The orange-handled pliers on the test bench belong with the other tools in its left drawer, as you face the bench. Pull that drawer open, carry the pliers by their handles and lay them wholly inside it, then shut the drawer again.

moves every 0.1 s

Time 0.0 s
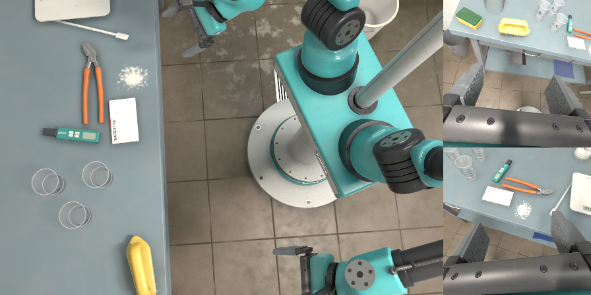C580 R473746364421554471456481588094 L529740225416555502496491599094

L500500500500500500460
L497506502502500500460
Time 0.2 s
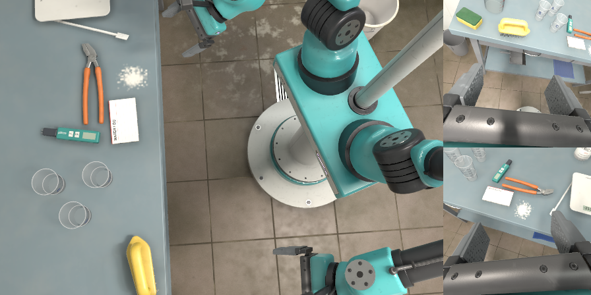C580 R473746364421554471456481588094 L529740225416555502496490599090

L491515506506499501460
L485526511511498502467
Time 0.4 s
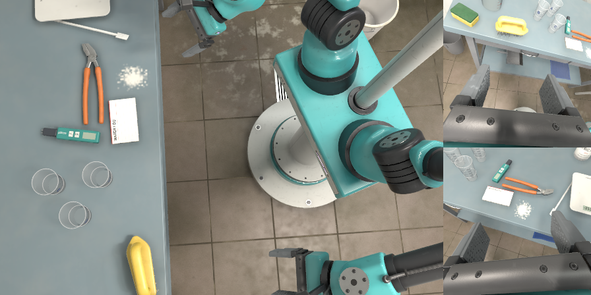C580 R473746364421554471456481588094 L526744227416554504495484599072

L480533515514498502500
L477539517516498502500
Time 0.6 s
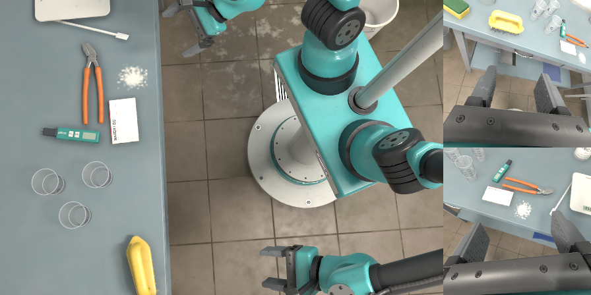C580 R473746364421554472456481588094 L522752230415552508493474596054

L475543519518497502500
L475543519518497503500
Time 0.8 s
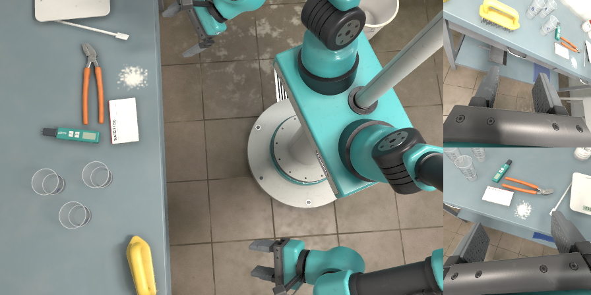C580 R473746364421554472456481588094 L517761234414549513491461592052

L474544519518497503500
L474544518518497503500
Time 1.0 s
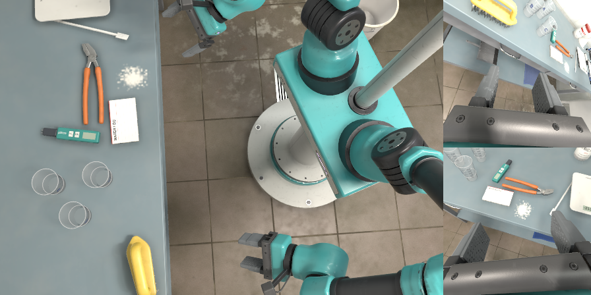C580 R473746364421554472456481588094 L511771238413545517490449585052

L474544519519497503500
L475543519519497503500
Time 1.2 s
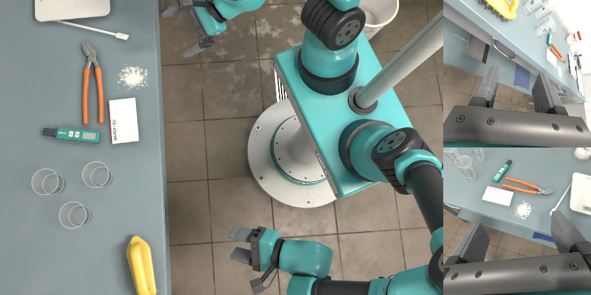C580 R473746364421554472456481588094 L505780242411541521489438577052

L475543520518497503500
L475544520518497503500
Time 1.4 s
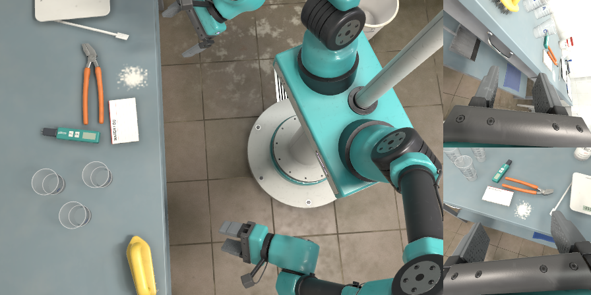C580 R473746364421554472456481588094 L500789246410536524489427568052

L475543519519497503500
L475543518519497503500
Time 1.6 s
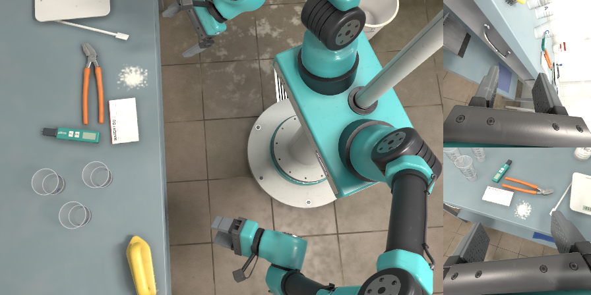C580 R473746364421554472456481588094 L494799250408531526489418556052

L474544519518497502500
L475541518517497502500
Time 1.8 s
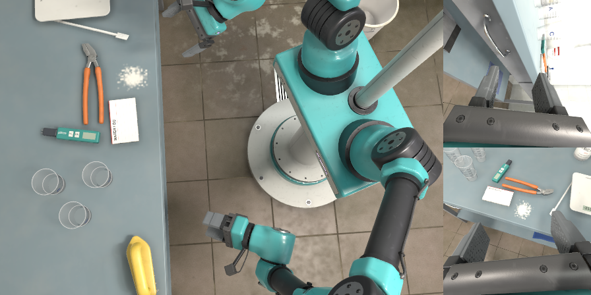C580 R473746364421554472456481588094 L489808254407526528489412545052

L474541518518497503500
L471540515519497503500
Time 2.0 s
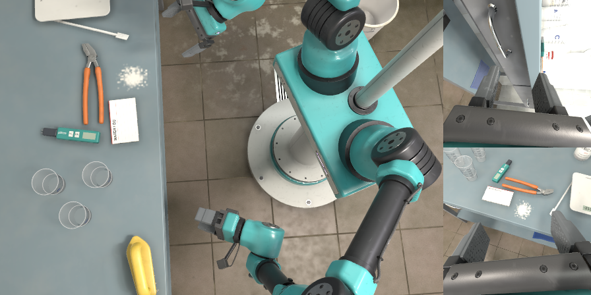C580 R473746364421554472456481588094 L483817258406520529490406532052

L468536511518497503500
L467530507517497502500
